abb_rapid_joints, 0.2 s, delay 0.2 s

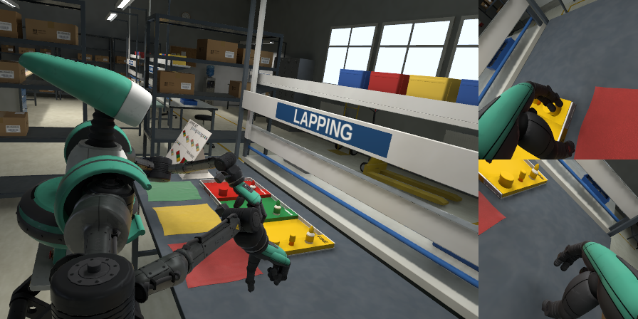R joints 91 102 -84 139 73 -57 33, 388 -308 991, -1 1 -100, 99 16 0, 57, tips 15 11 124, 23 83 125, 7 83 125, -10 40 66, -21 39 60. L joints 64 33 -55 108 55 -77 19, 502 16 976, 0 0 -100, -74 67 0, 57, tips 15 -10 124, 24 -82 125, 6 -83 126, -10 -40 66, -21 -39 59. Torso joints 264. Base. Camera -1 -888 1491, 43 86 -27, 90 -41 11
T_ROB_R: MoveAbsJ [90.7,102.3,-84.3,138.7,72.6,-57.1,32.8], vmax, fine, tool0;
T_ROB_R: g_MoveTo 56.8;
T_ROB_R: Set_thumb [15.0,11.2,124.2];
T_ROB_R: Set_index [23.4,83.1,125.2];
T_ROB_R: Set_middle [6.6,82.9,124.7];
T_ROB_R: Set_ring [-9.9,40.2,66.2];
T_ROB_R: Set_little [-21.2,39.2,59.7];
T_ROB_L: MoveAbsJ [63.6,32.8,-55.1,108.0,55.2,-76.9,19.5], vmax, fine, tool0;
T_ROB_L: g_MoveTo 57.1;
T_ROB_L: Set_thumb [14.6,-10.3,124.5];
T_ROB_L: Set_index [24.1,-82.2,125.1];
T_ROB_L: Set_middle [6.0,-82.6,125.6];
T_ROB_L: Set_ring [-9.8,-40.3,65.8];
T_ROB_L: Set_little [-21.0,-39.3,59.2];
Set_torso [263.5];
Set_base [0.0,0.0,0.0];

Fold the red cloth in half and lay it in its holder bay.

T_ROB_R: MoveAbsJ [88.9,89.2,-83.4,133.9,74.8,-55.1,25.3], vmax, fine, tool0;
T_ROB_R: g_MoveTo 57.2;
T_ROB_R: Set_thumb [15.1,11.0,124.2];
T_ROB_R: Set_index [23.3,83.3,125.2];
T_ROB_R: Set_middle [6.6,83.0,124.7];
T_ROB_R: Set_ring [-10.0,40.0,66.7];
T_ROB_R: Set_little [-20.6,38.8,59.7];
T_ROB_L: MoveAbsJ [60.9,36.2,-54.5,114.3,60.0,-76.0,13.6], vmax, fine, tool0;
T_ROB_L: g_MoveTo 57.3;
T_ROB_L: Set_thumb [14.5,-10.4,124.5];
T_ROB_L: Set_index [24.0,-82.4,125.1];
T_ROB_L: Set_middle [6.0,-82.5,125.7];
T_ROB_L: Set_ring [-9.9,-40.3,65.4];
T_ROB_L: Set_little [-20.7,-39.3,59.3];
Set_base [-0.1,-0.1,0.0];
